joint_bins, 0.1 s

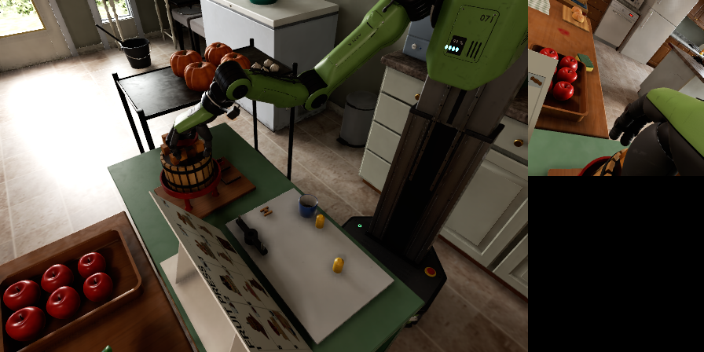R joints 36 24 82 -82 30, 645 -396 261, 8 -5 -100, 79 -60 10, 55, tips 15 12 124, 24 81 125, 6 83 125, -10 40 66. Torso joints 782. Base. Camera 953 197 771, -51 -53 -68, -71 70 -2

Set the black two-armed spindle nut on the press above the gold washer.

122 122 131 131 122 135 128 128 128 128 127 128 128 127 128 128 128 128 128 128 128 128
